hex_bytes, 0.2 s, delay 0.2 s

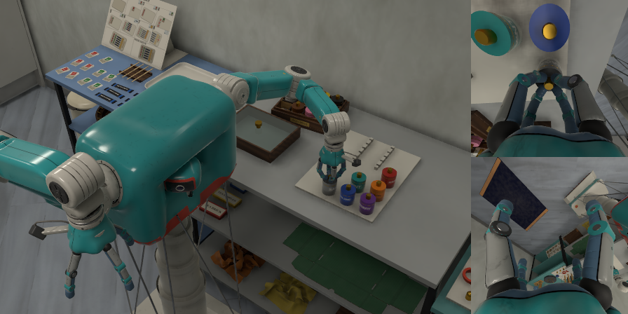R -271 803 646, 0 100 0, 60 0 80, 126, tips 0 -73 123, 72 0 123, 0 72 123, -72 0 123. L 271 1231 1337, 0 100 0, 6 0 -100, 14, tips 0 12 124, 15 0 123, 0 -15 124, -13 0 124. Base. Camera 2109, -2 65 76, 100 3 0

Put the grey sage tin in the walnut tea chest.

8008008008008008000008008008008008008008008008008008008008028037F8800800800FFF8007787BD7808007AA8008AD7A58B180079B800800800
